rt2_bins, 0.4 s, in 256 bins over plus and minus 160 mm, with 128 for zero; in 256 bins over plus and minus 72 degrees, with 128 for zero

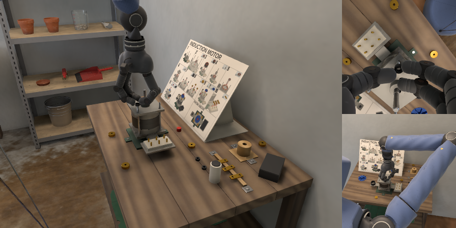R 631 -92 158, -1 0 -100, -76 65 0, 4, tips 0 -16 159, 15 13 161, -15 9 159. Base. Camera 481 -882 542, 28 84 -47, 95 -31 0

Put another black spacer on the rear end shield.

0 128 128 120 128 128 128 255 128 128 128 128 128 128 128 128 128 128 128 128
